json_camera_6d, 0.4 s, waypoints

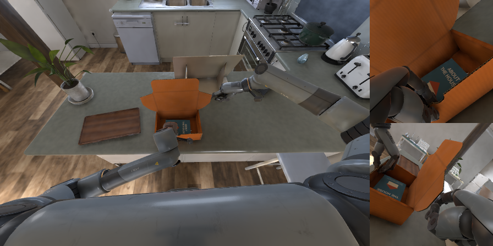R 193 -121 678, -27 47 84, -94 -33 -11, 0, tips 35 78 94, 29 110 121, 6 41 64, -13 38 60. L -56 69 650, 1 54 84, 6 84 -53, 0, tips 16 -41 123, 24 -54 124, 6 -55 124, -13 -55 121. Base. Head -4 57. Camera 651, 0 -54 -84
{"right": {"position": [0.193, -0.121, 0.678], "rotation": [-0.227, 0.817, -0.530, -0.937, -0.332, -0.111], "gripper": 0.000, "thumb": [0.035, 0.078, 0.094], "index": [0.029, 0.110, 0.121], "middle": [0.006, 0.041, 0.064], "ring": [-0.013, 0.038, 0.060]}, "left": {"position": [-0.056, 0.069, 0.650], "rotation": [0.998, -0.053, 0.024, 0.058, 0.843, -0.535], "gripper": 0.000, "thumb": [0.016, -0.041, 0.123], "index": [0.024, -0.054, 0.124], "middle": [0.006, -0.055, 0.124], "ring": [-0.013, -0.055, 0.121]}, "base": [0.000, 0.000, 0.000], "head": [-0.065, 1.000]}

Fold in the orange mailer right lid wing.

{"right": {"position": [0.179, -0.074, 0.657], "rotation": [-0.326, 0.793, -0.515, -0.890, -0.441, -0.115], "gripper": 0.000, "thumb": [0.035, 0.078, 0.094], "index": [0.030, 0.110, 0.120], "middle": [0.006, 0.040, 0.064], "ring": [-0.013, 0.037, 0.060]}, "left": {"position": [-0.056, 0.073, 0.655], "rotation": [0.998, -0.054, 0.028, 0.061, 0.839, -0.541], "gripper": 0.000, "thumb": [0.023, -0.079, 0.101], "index": [0.022, -0.033, 0.113], "middle": [0.006, -0.044, 0.118], "ring": [-0.013, -0.048, 0.118]}, "base": [0.000, 0.000, 0.000], "head": [-0.065, 1.000]}
